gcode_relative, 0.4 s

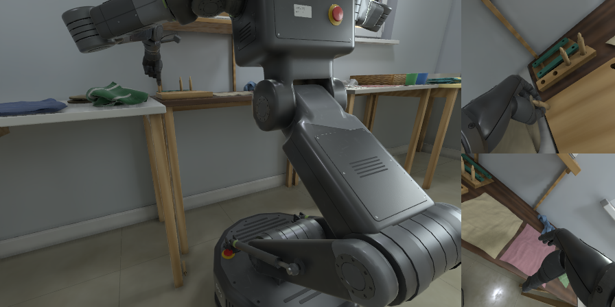R 400 -261 983, 0 0 -100, 100 0 0, 96, tips 15 -12 123, 21 106 124, 4 106 125, -13 107 122, -28 104 102. L 573 289 848, 0 0 -100, -100 1 0, 6, tips 15 -33 124, 16 -61 125, 7 -45 63, -10 -43 56, -22 -42 51. Base. Camera -506 430 848, 86 -39 -32, -42 -91 -3

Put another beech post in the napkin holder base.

T2 G91 G1 X0.0 Y0.0 Z0.0 A0.0 B0.0 C0.0 S16.4
T2 M100 (thumb) -0.1 7.0 0.8
T2 M100 (index) -0.7 -7.6 -0.2
T2 M100 (middle) 0.1 1.7 7.8
T2 M100 (ring) 0.2 3.0 8.2
T2 M100 (little) -0.5 2.3 5.4
